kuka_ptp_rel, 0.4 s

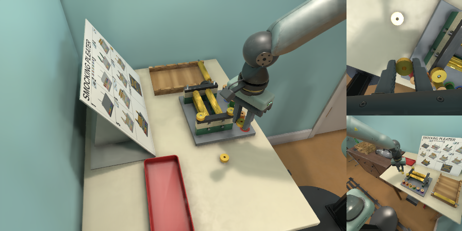R joints 19 20 1 112 -1 48 -46, 476 -141 116, 0 -1 -100, 49 -87 0, 24. Torso joints 458. Camera 761 275 612, -15 -69 -71, -98 22 -1

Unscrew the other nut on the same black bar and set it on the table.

PTP_REL {A1 -7.58, A2 6.48, A3 -4.06, A4 4.53, A5 2.69, A6 -10.97, A7 27.31}
GRIP(0.0)
